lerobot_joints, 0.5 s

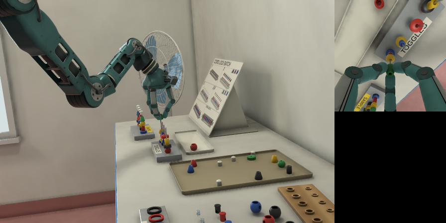R joints -44 33 87 -29 -90 -142, 484 314 900, 2 -1 -100, -100 4 -2, 12, tips 0 -14 152, 12 7 152, -12 7 152. Torso joints 661. Base. Camera 182 -1030 1163, 23 96 -18, 96 -25 -9
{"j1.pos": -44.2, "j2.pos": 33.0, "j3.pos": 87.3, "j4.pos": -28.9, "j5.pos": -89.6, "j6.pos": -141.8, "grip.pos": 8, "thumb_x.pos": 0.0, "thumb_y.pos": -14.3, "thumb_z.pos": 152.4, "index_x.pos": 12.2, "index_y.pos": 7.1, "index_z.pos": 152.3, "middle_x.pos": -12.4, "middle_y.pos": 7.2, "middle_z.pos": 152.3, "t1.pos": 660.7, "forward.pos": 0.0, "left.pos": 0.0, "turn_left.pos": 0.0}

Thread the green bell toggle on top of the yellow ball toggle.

{"j1.pos": -44.2, "j2.pos": 31.2, "j3.pos": 83.3, "j4.pos": -29.0, "j5.pos": -84.6, "j6.pos": -139.0, "grip.pos": 0, "thumb_x.pos": 0.0, "thumb_y.pos": -5.4, "thumb_z.pos": 148.2, "index_x.pos": 1.2, "index_y.pos": 0.6, "index_z.pos": 146.3, "middle_x.pos": -2.2, "middle_y.pos": 0.6, "middle_z.pos": 146.3, "t1.pos": 660.7, "forward.pos": -0.1, "left.pos": 0.0, "turn_left.pos": 0.0}
